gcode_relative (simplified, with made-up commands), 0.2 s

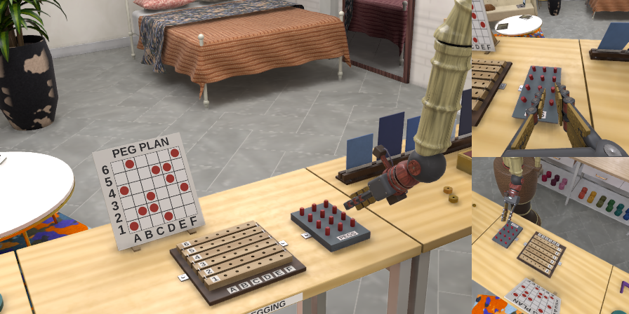R 515 183 96, 75 0 -66, 0 -100 0, 21. Camera -403 1189 851, 75 -52 -41, -59 -81 -5

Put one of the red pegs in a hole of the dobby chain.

G91 G1 X0.4 Y-0.6 Z-2.3 A0.0 B0.0 C0.0 S18.2
